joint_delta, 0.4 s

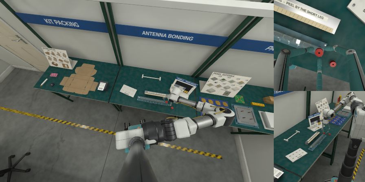R joints 11 92 -49 131 65 -61 165, 324 -440 62, 0 0 -100, -48 -88 0, 40, tips 0 -26 199, 23 13 199, -22 14 200. Torso joints 456. Base. Camera 36 -21 1159, 41 -6 -91, -16 -99 -1

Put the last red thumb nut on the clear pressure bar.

R548595441538544558279500t500500500i500500500m500500500 B500500500
